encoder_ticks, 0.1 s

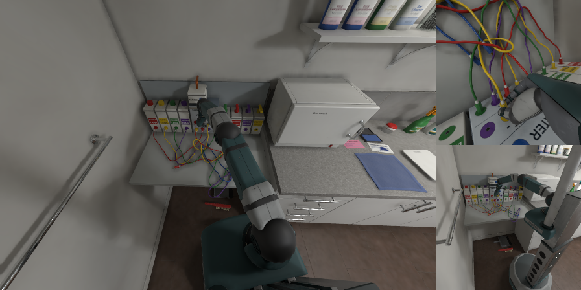R joints -10 71 40 47 -93, 810 101 964, 44 -53 -72, 5 82 -57, 2, tips 16 35 124, 16 59 125, 7 45 63. Torso joints 712. Base. Head -10 49. Camera 17 160 1661, 64 -11 -76, -17 -99 0
1932,2851,2499,2583,986,2,16,35,124,16,59,125,7,45,63,712,0,0,2048,1938,2609

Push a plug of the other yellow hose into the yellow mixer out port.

1934,2862,2475,2594,985,0,19,69,106,22,26,107,7,45,63,712,0,0,2048,1936,2609
